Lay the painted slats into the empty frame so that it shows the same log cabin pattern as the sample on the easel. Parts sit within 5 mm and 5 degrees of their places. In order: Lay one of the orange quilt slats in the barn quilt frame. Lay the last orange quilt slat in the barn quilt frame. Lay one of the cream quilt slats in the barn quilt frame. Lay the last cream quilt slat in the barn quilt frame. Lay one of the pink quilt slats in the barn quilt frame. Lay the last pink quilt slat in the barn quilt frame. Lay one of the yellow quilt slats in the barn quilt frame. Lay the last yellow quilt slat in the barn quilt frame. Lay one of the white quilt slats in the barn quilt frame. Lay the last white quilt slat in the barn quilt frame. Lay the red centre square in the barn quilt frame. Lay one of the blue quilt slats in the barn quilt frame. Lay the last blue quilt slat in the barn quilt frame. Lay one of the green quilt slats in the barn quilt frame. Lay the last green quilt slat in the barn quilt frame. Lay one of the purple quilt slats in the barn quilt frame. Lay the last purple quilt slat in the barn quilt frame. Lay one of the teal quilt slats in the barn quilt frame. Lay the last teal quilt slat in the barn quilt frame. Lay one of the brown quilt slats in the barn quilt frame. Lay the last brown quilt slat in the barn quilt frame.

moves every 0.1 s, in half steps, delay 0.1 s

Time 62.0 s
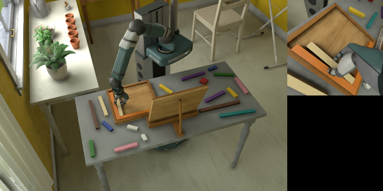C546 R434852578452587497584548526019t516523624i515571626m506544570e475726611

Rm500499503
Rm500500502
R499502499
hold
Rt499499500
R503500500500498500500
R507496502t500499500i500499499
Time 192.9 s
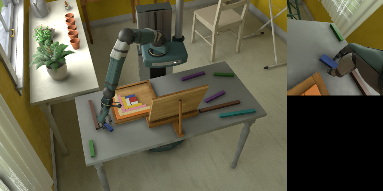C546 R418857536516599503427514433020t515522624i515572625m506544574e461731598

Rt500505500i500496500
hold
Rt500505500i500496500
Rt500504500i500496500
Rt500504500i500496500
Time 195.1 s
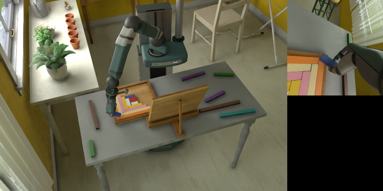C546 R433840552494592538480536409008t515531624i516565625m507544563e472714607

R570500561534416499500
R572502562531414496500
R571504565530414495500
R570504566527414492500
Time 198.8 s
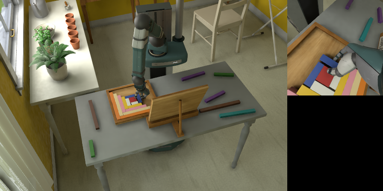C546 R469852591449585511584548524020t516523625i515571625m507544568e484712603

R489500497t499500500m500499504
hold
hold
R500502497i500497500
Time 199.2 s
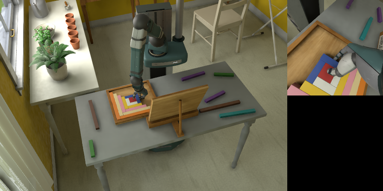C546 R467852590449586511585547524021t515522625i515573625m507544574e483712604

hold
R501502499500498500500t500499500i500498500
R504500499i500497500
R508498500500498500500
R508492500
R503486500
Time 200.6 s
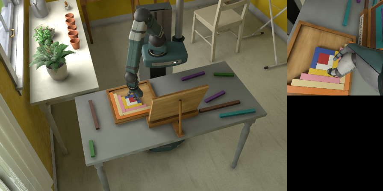C546 R456837573448580531577559476021t515522625i515572626m507544574e482709608

R426498402478588514500
R426498402477588513500
R425498404474588510500
R423500405473588506500
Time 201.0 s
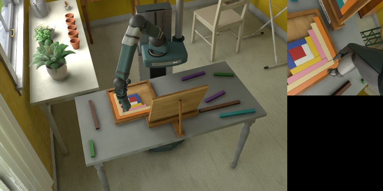C546 R442837555465581547543558431021t515522625i515572626m507544574e477715603

R423502408470588503500
R423504408469586501500
R424508409465586499500
R423512411462586496500
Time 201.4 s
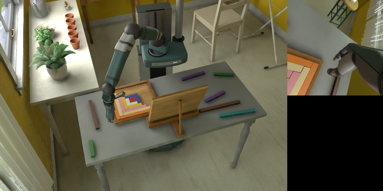C546 R425837532498591540479539411021t515522625i515572626m507544574e467728597

R423516411461584492500
R424520412458582489500
R424528412454580487500
R425532416454576485500
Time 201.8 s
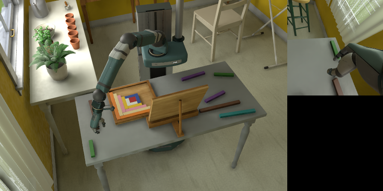C546 R409841511521598506428520433021t515521625i515572626m507544574e460742591

R439530431460562485500
R458528449469544490500
R476528473480524496500
R492530491
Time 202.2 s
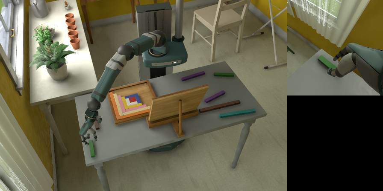C546 R398846496527592473409515461021t515521625i515572626m507544574e456755588

R499536499
R500542500
R500540500500500500500
R501530501
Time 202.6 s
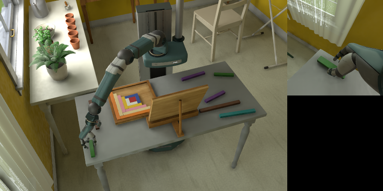C546 R397855495526591469408514464021t515521625i515572626m507544574e455763587

R501516501
hold
hold
Rt500506500i500495500
hold
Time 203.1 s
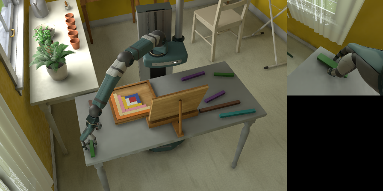C546 R397858495526591469408514464021t515521625i515571626m507544574e455764587

Rt500506500i500494500
Rt500505500i500494500
Rt500505500i500494500
Rt500502500i500499500
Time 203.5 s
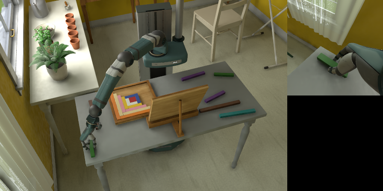C546 R397858495526591469408514464012t515528625i515566626m507544574e455764587

Rt501505498i501495498
R500500500t501510497i502490497m500500497
R500498500t501513496i502486496
R500494500m500500497
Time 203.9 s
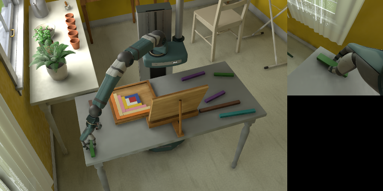C546 R397858495526591469408514464009t515529624i516564625m507544572e455764587

R500486500t501513497m500500497
R500474500m500500497
R503460503500502497500m500500497
R512442508500510492500
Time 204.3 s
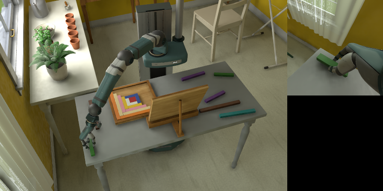C546 R397853495526591469408514464009t515530624i516564626m507544569e455762587

R526432514501520483500m500500497
R549440528500538467500
R571456541504556453500
R586470549509568449500i502486496m500500497
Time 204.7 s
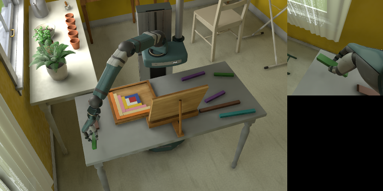C546 R408839501537584460407536491009t515530624i516564626m507544566e460743591

R593484551513574451500
R596496551517578453500
R600500552522580459500
R605504551528578465500
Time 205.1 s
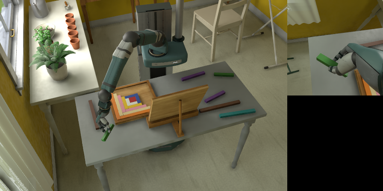C546 R429837512536576446436562545009t515530624i516564626m507544563e469731593

R603508550531576472500
R585510542529564482500
R563508529525548489500
R535506515516526494500
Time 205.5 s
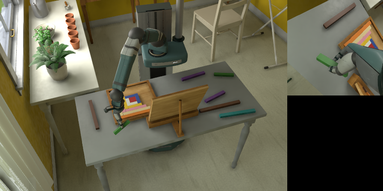C546 R447839521521582447475557578009t515530624i516564626m507544563e476727592

R511504506
hold
hold
B499500499
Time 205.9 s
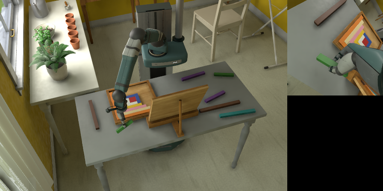C546 R448839522521583449479555581009t515530624i516564626m507544563e477727591

B492500494
B480500484
B466501473
B454502463
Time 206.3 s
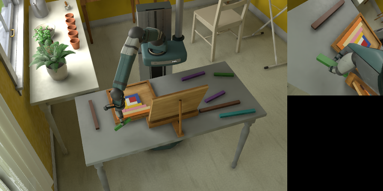C546 R441839532518584448482555582009t515530624i516564626m507544563e472727601

R497498503 B446502458
B442502457
B442502455
B445502457
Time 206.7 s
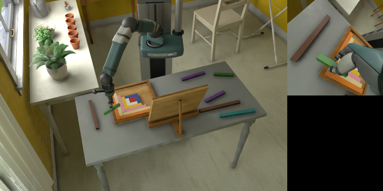C546 R424839562512583446492555583009t515530624i516564626m507544563e465727623

B453502463
B464501473
B478501484
R503502495 B490500495
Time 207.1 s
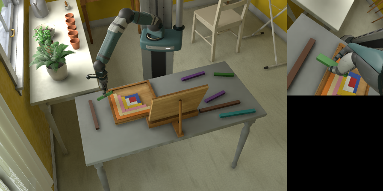C546 R411839591506583445501555584009t515530624i516564626m507544563e458727651

B489500510
B477500526
B462499540
R503494506 B451498551
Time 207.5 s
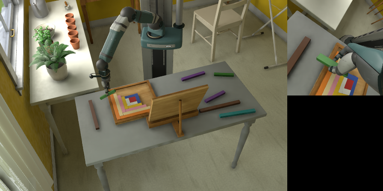C546 R422839595510584446495555584009t515530624i516564626m507544563e464727657

R503498500 B446497556
B448498554
B454498546
B465499536
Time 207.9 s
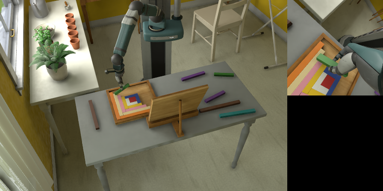C546 R443839604518583448483555582009t515530624i516564626m507544563e474727670

B480500521
R497502497
Rt502512497m500501499
hold
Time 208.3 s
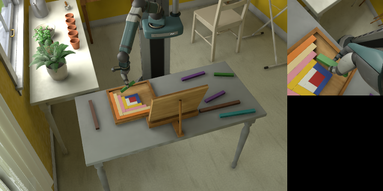C546 R450839608521583449478555581009t515530624i516564626m507544563e479727678

hold
hold
hold
hold
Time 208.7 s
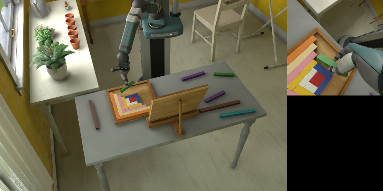C546 R449839608521583449479555581009t515530624i516563626m507545562e478727678

hold
R501508501i501488496
R501520501t502511497
R503530503t501510497i501489497
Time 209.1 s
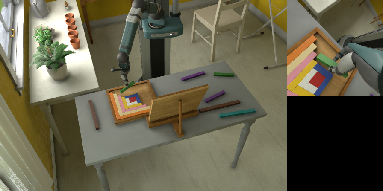C546 R450841608521583449479555581010t516530624i515563625m507545562e478728677

R503538503i501490497
R504540499t501509497
R507534496t501509498
R506528495
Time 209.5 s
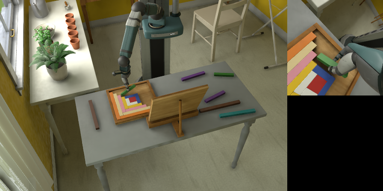C546 R451849608521584449479555581010t516529624i515563625m507545562e477733674

R502522493
R500514494i501492498
R497504497500502500500
hold
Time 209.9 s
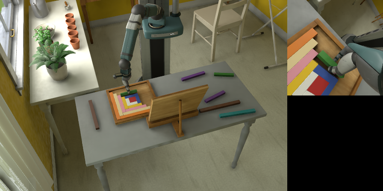C546 R451853607520584449479555581010t516529624i515563625m507545562e477735673

Rt500509498
hold
hold
R500500500500498500500t501504499i501496499
R500498500500496500500t501500500i500499500
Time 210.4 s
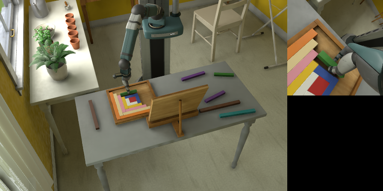C546 R451852607520584449479555581010t515529624i515564625m507545562e477735673

R500496500500496500500t500498500i500502500
R501496499500496500500t500496500i500504500
R502498493t500494500i500507500m500500502
R502500487t500495500m500498507
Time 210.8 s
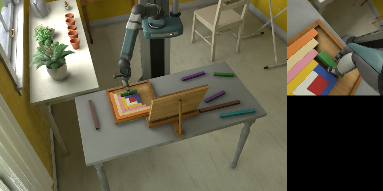C546 R451852606522583449477555580016t516525625i515568626m507545562e477735673

R505500485m499499509
R505500485t499499500i500501500m499498508
R504500486m499500505
R502502487m500500502
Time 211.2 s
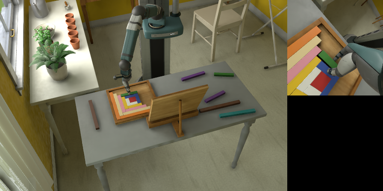C546 R452852603522584450477555580019t515522625i515571626m506543572e478737672

Rm500501502
hold
hold
R498500504t500499500m500500501
R498496507
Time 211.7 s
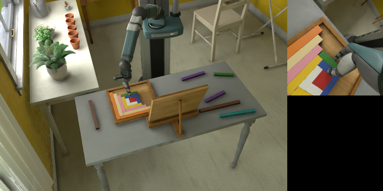C546 R452852602522584450477555580020t515522625i515571626m506543573e478737671

R498490504i500501499
R499484501
R503472503
R511460503499496501500i500500501
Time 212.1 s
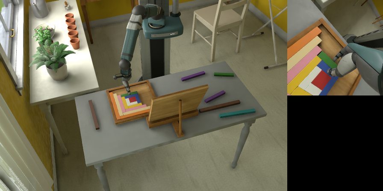C546 R452849603522583449477555580021t515522625i515572625m506543574e478735673

R535452509494486503500i500500501
R563452516491474502500
R595464525487462504500
R616478531484454506500
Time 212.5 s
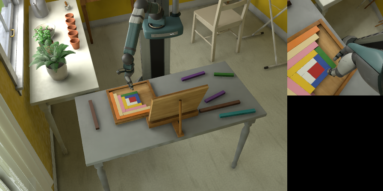C546 R459840605526582448468558575021t515522625i515572626m506543574e483726677

R624488534481448506500
R627494534481446506500
R627496531483444508500
R629498530483442508500
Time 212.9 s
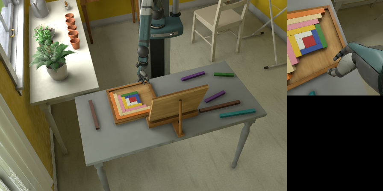C546 R490837613544575451438565544021t515522625i515572626m506543574e499711687

R631500530483442508500
R631500530480442507500
R631500530480442507500
R636500529480440507500
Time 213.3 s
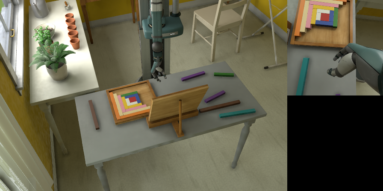C546 R515836620557573462424565508021t515522625i515572626m506543574e508708691

R637502528480440507500
R639502529478440506500
R639504529477440504500
R640506531476442506500
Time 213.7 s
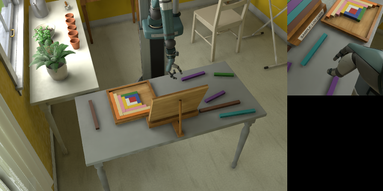C546 R544837627567572479427558464021t515522625i515572626m506543574e519707693

R640508531477442504500
R640510531476444506500
R640510531474444504500
R640514533473446503500
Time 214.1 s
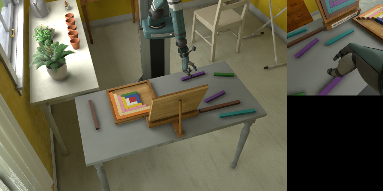C546 R573838634569573497449544426021t515522625i515572626m506543574e532710694

R640516533474448501500
R640520533474450501500
R640522533472452501500
R634524533472456498500
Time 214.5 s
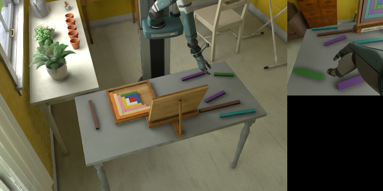C546 R602842642565576509483526405021t515522625i515572626m506543574e546717694

R610520528477464499500
R582516523483474499500
R546510513490486498500
R517504504
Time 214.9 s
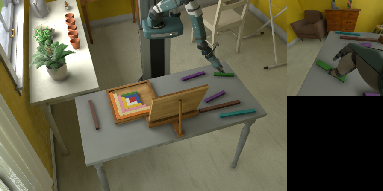C546 R626847648561578513511508401021t515522625i515572626m506543574e559727695

hold
hold
R501512499
R500524497
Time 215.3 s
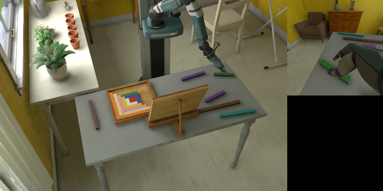C546 R627847648562578513512507401021t515522625i515572626m506543574e560728695

R499538496
R497546497
R499538499
R499526499
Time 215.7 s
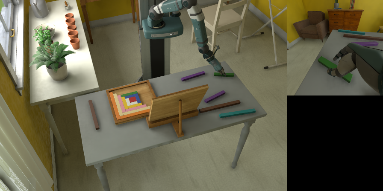C546 R627855648561578513512507401021t515522625i515572626m506543574e563734692

R500512500
R500504500
hold
hold
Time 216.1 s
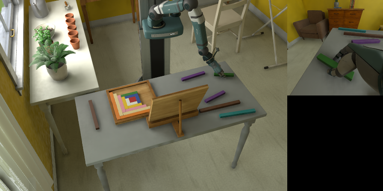C546 R627858648562578513512507401021t515522625i515572626m506543574e564736692

Rt500506500i500494500
hold
Ri500494500
Rt500505500i500494500
Rt500505500i500494500
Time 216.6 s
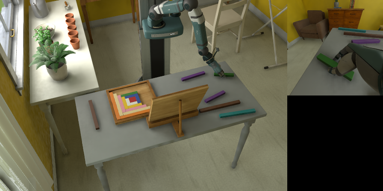C546 R627858648562578513512507401013t515527625i515567626m506543574e564736692

Rt500502500i500498500
Rt500505498i500494498
Rt501510497i502489496m500500497
Rt501514496i502485495
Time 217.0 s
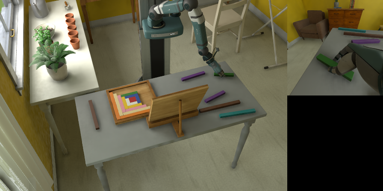C546 R627858648562578513512507401011t515528625i515565626m506543574e564736692

R499494499i502487496m500500497
R499486499m500500497
R497472500500500500500m500500497
R493456498499498501500i502487496m500500497
